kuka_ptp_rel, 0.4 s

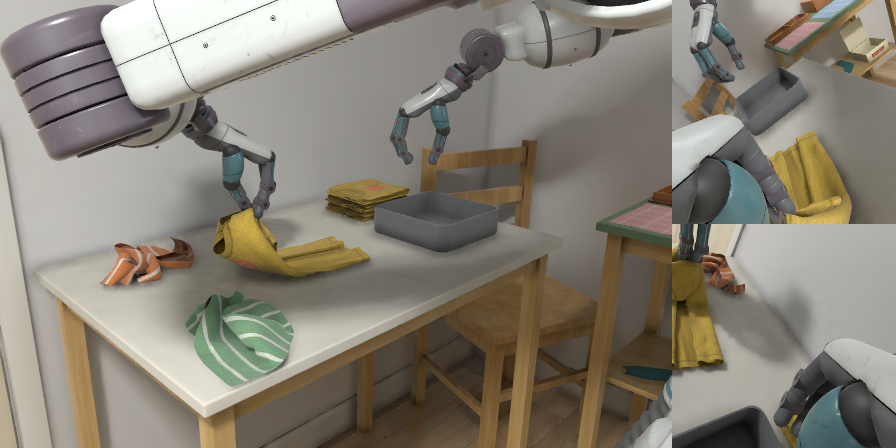R joints 79 82 -82 118 69 -39 14, 583 -382 175, 0 0 -100, 88 47 0, 32, tips 21 32 153, 30 84 155, 6 84 155. L joints 81 36 -78 86 106 -65 -66, 674 36 130, 0 -5 -100, 25 97 -5, 0, tips 14 -55 150, 26 -68 154, 5 -69 154. Torso joints 526. Camera -117 753 439, 61 -73 -30, -77 -64 0

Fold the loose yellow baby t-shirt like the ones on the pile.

R: PTP_REL {A1 -0.09, A2 -0.05, A3 -0.08, A4 -0.07, A5 -0.05, A6 0.05, A7 0.01}
R: GRIP(32.6)
L: PTP_REL {A1 3.28, A2 -2.95, A3 -3.78, A4 1.97, A5 -5.08, A6 -0.26, A7 7.08}
